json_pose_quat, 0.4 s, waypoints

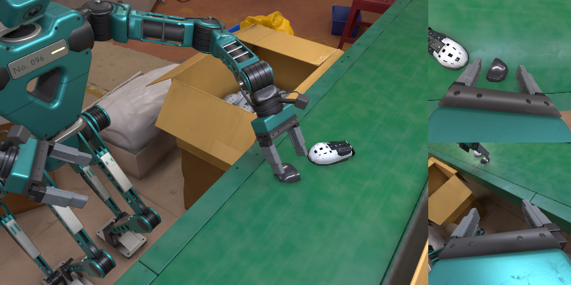R 411 -156 890, 57 62 -54, 71 -70 -6, 94. L 671 214 803, 56 -10 -82, -18 -98 0, 76. Camera 918 -415 1434, -45 60 -66, 80 59 0
{"right": {"position": [0.411, -0.156, 0.890], "rotation": [0.209, -0.815, -0.325, -0.432], "gripper": 0.094}, "left": {"position": [0.671, 0.214, 0.803], "rotation": [0.024, 0.951, -0.085, 0.295], "gripper": 0.076}}

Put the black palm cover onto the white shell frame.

{"right": {"position": [0.411, -0.156, 0.891]}, "left": {"position": [0.670, 0.216, 0.812], "rotation": [-0.042, 0.948, 0.136, 0.286]}}
